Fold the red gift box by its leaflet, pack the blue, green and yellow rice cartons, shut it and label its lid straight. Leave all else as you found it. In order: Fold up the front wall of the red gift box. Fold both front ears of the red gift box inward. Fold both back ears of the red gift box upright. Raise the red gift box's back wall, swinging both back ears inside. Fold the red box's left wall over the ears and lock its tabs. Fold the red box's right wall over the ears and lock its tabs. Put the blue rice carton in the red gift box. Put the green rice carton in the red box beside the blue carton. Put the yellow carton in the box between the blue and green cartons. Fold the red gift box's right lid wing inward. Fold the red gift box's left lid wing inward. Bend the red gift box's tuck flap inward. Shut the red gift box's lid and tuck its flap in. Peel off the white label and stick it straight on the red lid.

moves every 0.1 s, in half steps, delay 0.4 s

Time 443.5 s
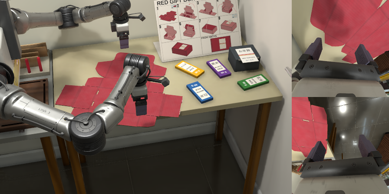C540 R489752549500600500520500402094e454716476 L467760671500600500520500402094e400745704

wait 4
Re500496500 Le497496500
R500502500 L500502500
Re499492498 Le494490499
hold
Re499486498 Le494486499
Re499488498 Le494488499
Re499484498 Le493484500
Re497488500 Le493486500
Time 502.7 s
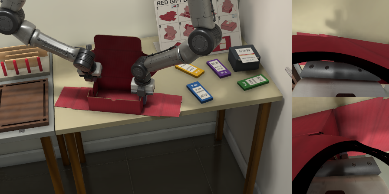C540 R491795604500600500599500484003e550699578 L437777626508587549599500483000e366691611

hold
L499508506502500499540e504504509
L499504506502500499540
L496484505500500500540
L489464506498500501540
L456462498489502496540
L420472492477502492540
L391484491471504491536e409426538
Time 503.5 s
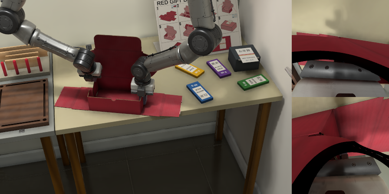C540 R491795604500600500599500484003e550699578 L437776626509587549599500483002e365691612

R500514500500500503500 L387490492467504489500e412420546
R501514502502500509500 L381494491467504489500e418414544
R501514502502500519500 L383494490464504489500
R501514502504500525500 L384494489464504489500
R501514502504500525500 L387498489467504489500
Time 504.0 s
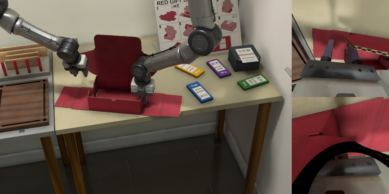C540 R491795604500600500599500484003e550699578 L420770625514593534598492482043e350681616

R500514500504500525500 L407512489471504491500
R500514500504500522500 L434532492478502494500
R500514500502500516500 L474556495488500497500
L500572493
R498514501 L515568496
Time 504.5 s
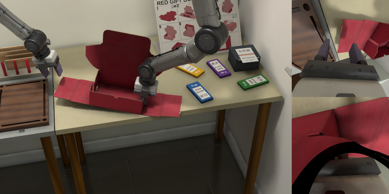C540 R491795604483599503597517484003e555697577 L390769622523597504596478483056e333659626

L512552499500502500500
L506528501
hold
hold
hold
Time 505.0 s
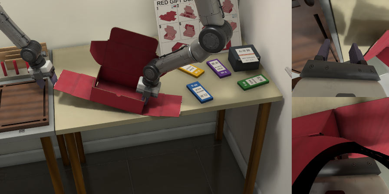C540 R491795604475597504595526485003e559696578 L387785621526597496595474485056e339667629

hold
R498512501 L510500500
L523498498e508508507
L526496495
L519492498
L516482498499500498500
L522468496499500496500
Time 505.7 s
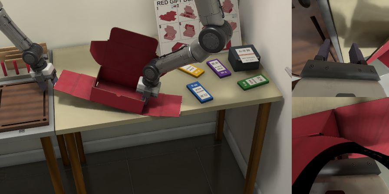C540 R491795604475597504595525485003e559696578 L388786621526597496595474484056e340668629

L535454494500500493500
L544446492498500494500
L554444492498500491500
L560450493498500491500
R498510501498500494500 L551468492
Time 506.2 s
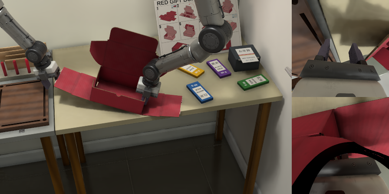C540 R491795604475597504595526485003e559696578 L394781620528596496595472485056e338666629

R498510501498500487500 L541486495499500496500
R498512501497500480500e474510505 L534500495499500496500
R498512501498500477500 L536510495499500496500e521524504
R498512501496500475500 L542516493e526532505
R498512501497500480500 L550522493500500497500
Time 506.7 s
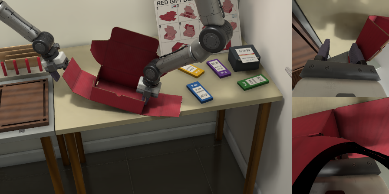C540 R492795604476597504596525484003e558696578 L407769618533594495593466485056e338666629

R498512501497500482500 L554524492500500497500
R498512501498500487500 L557522493499500496500
R501512502500500493500 L563518491
R501512502 L567514490500500497500
L569514489500500497500
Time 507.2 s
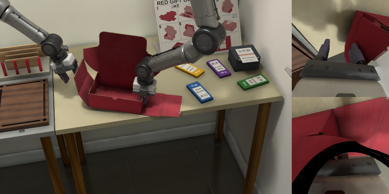C540 R491795604495600501599505484003e551698578 L418773616537593494592463485056e345674629

L563518491e546538501
L554524492499500506500e550538503
L530532497503500518500e547534500
L507532500505500526500e539528496
L491532502504500529500
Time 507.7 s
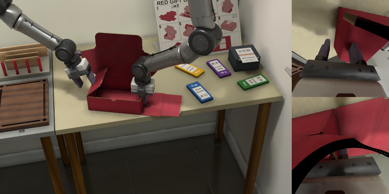C540 R491795605499600500599501484003e551699578 L432776614539592494591461485054e352682627

L481528504503500528500
L478528504505500526500
L481542504507500532500
L485554504506500535500
L492538503504500525500
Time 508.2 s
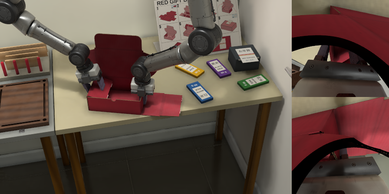C540 R491795605500600500599500484003e550699578 L439783613525597496595474484056e363689627

L494514502
hold
hold
L496502501501500502460
L497500500501498502460
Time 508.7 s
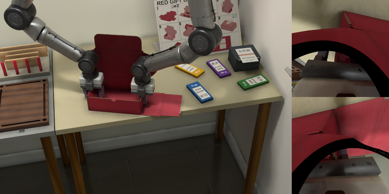C540 R491795605500600500599500484003e550699578 L436792613501600500599499484056e373695625

L497498500500498500460
L497498500500500500460
L496498501501500502460
L496496501501500502465
L496494501
L496494501
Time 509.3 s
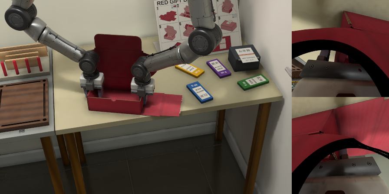C540 R491795605500600500599500484003e550699578 L436792613500600500599500485045e373695625

hold
hold
hold
L504498499500500497497
hold
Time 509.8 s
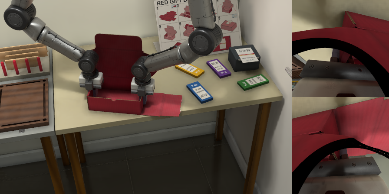C540 R491795605499600500599501484003e550699578 L435792613499600500599501484009e372695625

L504506499
L504512499
L504516499499500498508
L504520499e514506505
L506520501
L504522499
L504522499
hold
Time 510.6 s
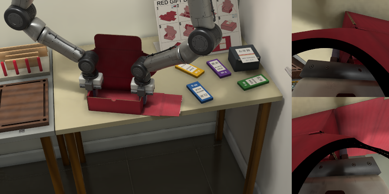C540 R491795605500600500599500484003e550699578 L435793613500600500599500484010e373695625

hold
L503516500502500499510
L501512502500500500503
L501508502
L501504502
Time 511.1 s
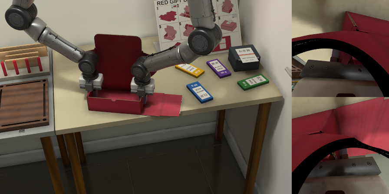C540 R491795605500600500599500484003e550699578 L435793613500600500599500484010e374695625

L501504502500500500500
L501504502
hold
hold
hold
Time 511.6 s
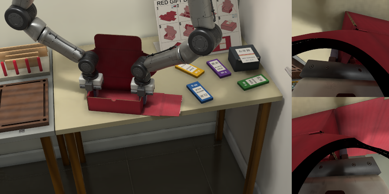C540 R491795605500600500599500484003e550699578 L435793613500600500599500484013e373695625

L501512502
L501518502
L501522502
L498526501
L498526501
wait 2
L498518501501500502503
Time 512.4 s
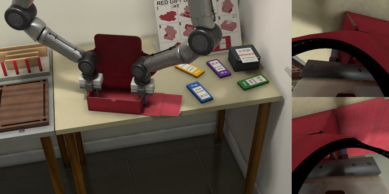C540 R491795605500600500599500484003e550699578 L435793613501600500599499484013e373695625

L498512501501500502503
L498506501501500502503
L498502501501500502503
L498500501501500502494
hold
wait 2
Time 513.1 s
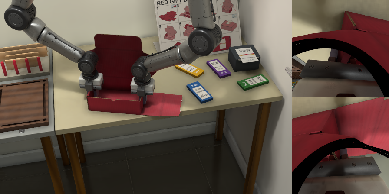C540 R491795605500600500599500484003e550699578 L435793613501600500599499484016e373695625

L501510502
L501518502
L501524502
L501528502e518508504
L501528502
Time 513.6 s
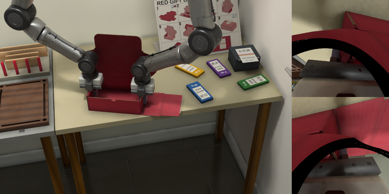C540 R491795605500600500599500484003e550699578 L435793613500600500599500484010e373695625

hold
hold
hold
hold
L501522502501500502519
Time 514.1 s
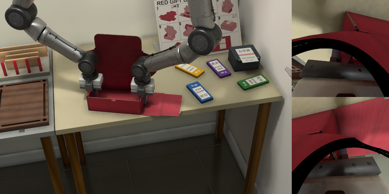C540 R491795605500600500599500484003e550699578 L435794613501600500599499484010e374695626

L501516502
L501510502
L501506502
L501504502
L498504501500500503500
L496504501502500516500
L491504502505500531500
L490504503506500538500
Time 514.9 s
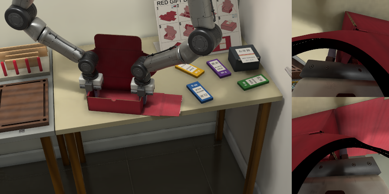C540 R491795605500600500599500484003e550699578 L435793613500600500599500484030e373695626

L492508503506500538500
L497514502504500525500
L498520501
L496526501
L496530501
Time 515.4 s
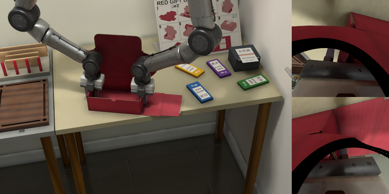C540 R491795605500600500599500484003e550699578 L433792613480598503597520485030e380698624

L496530501e520508503
hold
R500500500 L500500500500500500500
hold
R500500500
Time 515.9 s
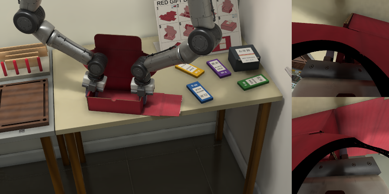C540 R491795605500600500599500484003e550699578 L433793613475597504595526485029e382698623

L500504500
hold
L502502499499500496500
L504502499497500482500
L506502498496500471500
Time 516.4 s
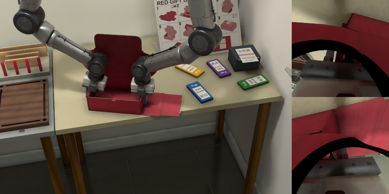C540 R491795605500600500599500484003e550699578 L433793614475597504595526485029e381699623

L507504500495500464500
L507506500496500468500
hold
hold
hold
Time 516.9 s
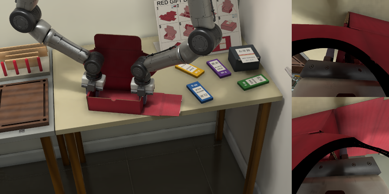C540 R491795605501600500599500484003e550699578 L435793613492600501598508484029e376696624

R500500500500500500540 L496504501499500498471
R500498500500500500540
R500498500500500500540
R500498500501500502540
R500498500500500503540
R500494500498500501537
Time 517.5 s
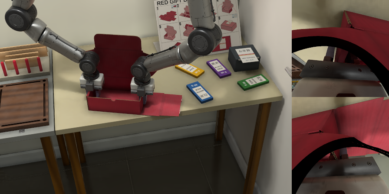C540 R491795605501600501599499484003e550699578 L436793613499600500599501484029e374695624

R500476500500500500500
R500452500
R502422499
R504404499e543480481
R521410502500500503500
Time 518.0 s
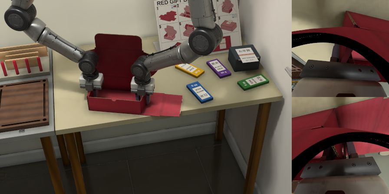C540 R491793605500600500599500484042e551698577 L435793613500600500599500484010e373695624

R543432508501500504500
R575460514502500509500
R596480518502500513500 L501506504
R611490522502500513500 L502506519500500493500
R610492520504500515500e601438522 L505506536499500486500e491492529
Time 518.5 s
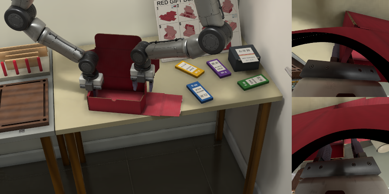C540 R492775605499600501599501484056e560694573 L435793613500600500599500484009e373695624

R608494522502500516500 L505506551497500482500e489490536
R610494523502500516500 L508506554498500481500e489490533
R610492520502500513500 L507506550498500481500
R603496518502500513500 L507506550498500481500
R580514518501500512500 L507506552498500481500
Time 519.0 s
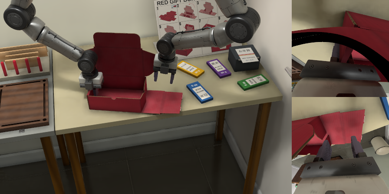C540 R516768609489599502598512484056e584681575 L436793616504600499599496484009e372694626

R551534515502500509500 L506504548498500484500
R516558511 L499504533500500490500
R495570506
R484566502
R487550502
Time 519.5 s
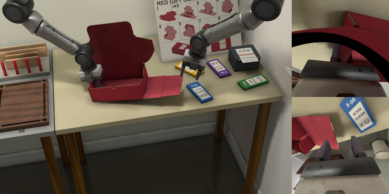C540 R544769614476597504596525485056e602665582 L438793629522597496596478484009e369691636

R493526500
R497508500
hold
hold
R487504502
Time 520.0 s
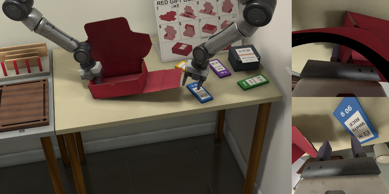C540 R542784615474597505595526485056e595675584 L438793632525597496595475485009e369691636

R476508505
R474504505
R482494503
R481482502500500503500
R477470502501500504500
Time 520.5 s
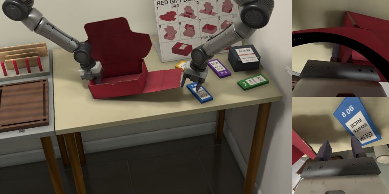C540 R541784615475597505595526485056e594675584 L438793632525597496596475484009e369690637

R464456505502500506500
R458446507500500507500
R446444508500500507500
R440450510500500507500e497504500
R445468506500500507500e491510502 L504504499501500504500
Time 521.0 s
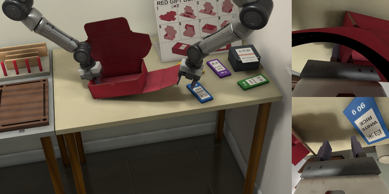C540 R534779616472596505595529485056e594675583 L438793632525597496596475485009e368690636

R459486508502500506500e487514502 L506504501501500512500
R465502506 L507504500503500518500
R465510506501500502500 L507506500503500520500
R459516505500500503500 L507506500504500522500
R455520506501500504500 L507506500503500520500
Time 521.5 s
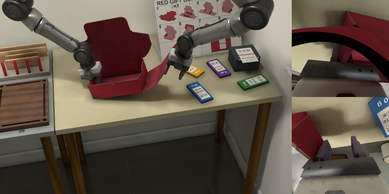C540 R522769618466594506593534485056e594675582 L438793632523597496596477484009e369691636

R449522508 L506506498503500518500
R443522510500500503500 L504506499504500515500
R436516511500500503500 L504506499
R433512510501500504500
R434514509 L503504500500500500500
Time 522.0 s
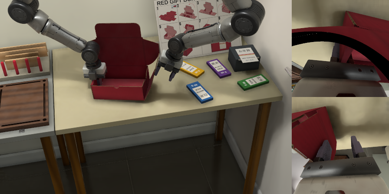C540 R512772620463593506592537485056e587682583 L439793632505600499599495484009e374693636

R436518508
R450522507500500493500
R474530505497500482500e452524509
R496532501496500475500e459520508
R509530498497500472500
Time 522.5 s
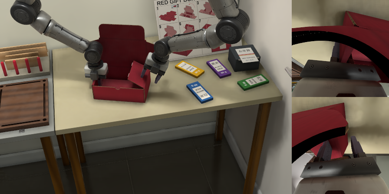C540 R494777623461592507591539486056e572692584 L439793632499600500599501484009e376695636

R518526497497500472500
R519528496495500474500
R519542496495500469500
R515552496495500466500
R507536500496500475500
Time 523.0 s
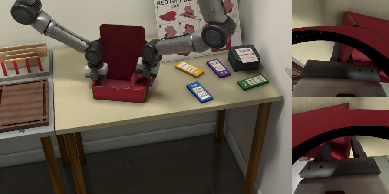C540 R491784624477597504596523485057e563696585 L439793632499600500599501484009e376695635

R504514499
hold
hold
R502500499500500500471
R500500500
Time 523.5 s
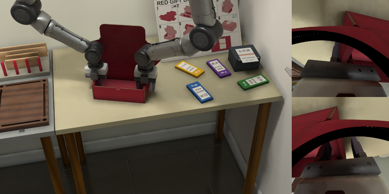C540 R494792623500600500599500484057e552700588 L439793632499600500599501484009e376695635

R500500500499500496500
R503498500498500491500
R504496499499500486500
R509496498498500481500
R509496498496500478500
R513496498495500474500
R515496496494500472500
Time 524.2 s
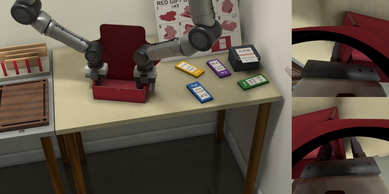C540 R494792623504600500599496484046e550701588 L439793632499600500599501484009e376695635

R515498496495500474500
hold
R509502498499500488500
hold
hold
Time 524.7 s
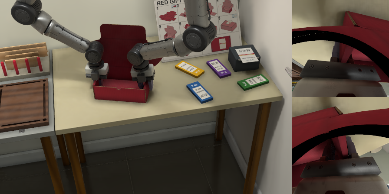C540 R495790623521598497596479484033e545702589 L440793632500600500599500484009e377695635

R503502500499500496490
hold
hold
R500500500499500496490
R496502501499500496490
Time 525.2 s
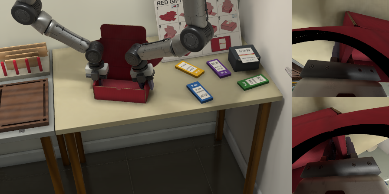C540 R496791623526597496595474484031e544702589 L440793632500600500599500484009e377695635

R494502502499500498490
R494502502499500498490
R496502501499500496490
R496502501499500496490e493502510
hold
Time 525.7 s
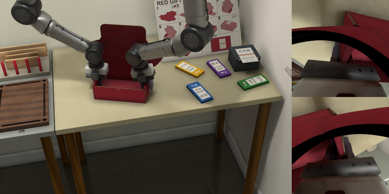C540 R497790623526596496595473484022e544702589 L439793632500600500599500484009e377695636

R496502501
R497500500500500500500
hold
hold
R500502500
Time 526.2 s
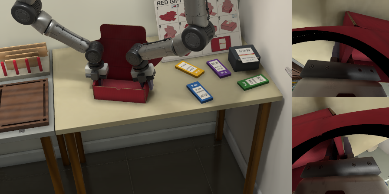C540 R497790623525597497596475485021e545702590 L439793632499600500599501484009e377695635

R500500500500500500500
hold
hold
R500502500499500496490
R500500500500500500500
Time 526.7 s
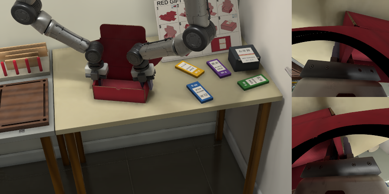C540 R496790623522597497596478484019e546702589 L439793632500600500599500484009e377695635

hold
hold
hold
hold
R502502499500500493511
hold
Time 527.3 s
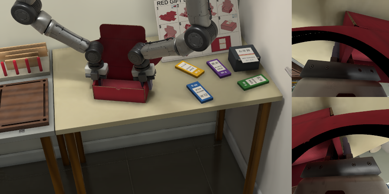C540 R496790623517598498597482484016e548701589 L439793632500600500599500484009e377695636

hold
hold
hold
hold
hold
hold
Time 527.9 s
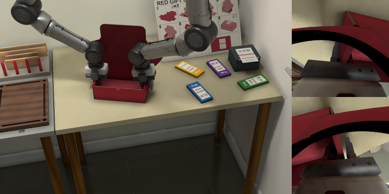C540 R496790623519598498597480484027e547701589 L439793632500600500599500484009e377695635

R501508502498500497500
R501516502498500494500
R500518503498500494500
R502516499498500494500
R502514499
R502516499
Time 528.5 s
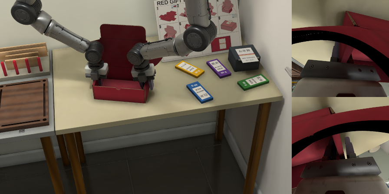C540 R496791623521598497596479484027e546702589 L439793632499600500599501484009e377695636

R502518499
R502518499
R502520499
R503522498
hold
